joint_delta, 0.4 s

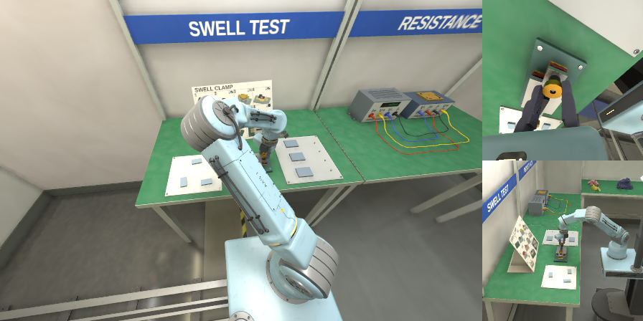R joints -46 49 -71 117 38 68 159, 500 -13 75, 0 -1 -100, -79 -62 0, 29. Torso joints 458. Base. Head -8 50. Camera 17 174 635, 64 -9 -76, -13 -99 0

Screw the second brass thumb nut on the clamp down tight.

R499502498500501504506511 B500500500
